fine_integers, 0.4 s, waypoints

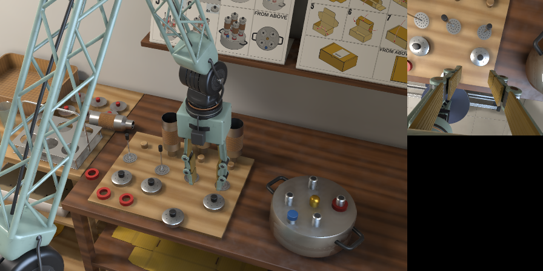R 553 -194 148, 0 -2 -100, 4 -100 2, 64. Camera -392 -537 1145, 72 27 -64, 34 -94 0
55339,-19404,14752,31239,620,71,6442

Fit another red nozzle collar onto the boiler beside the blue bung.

52538,-4625,11425,31466,264,-7,6442
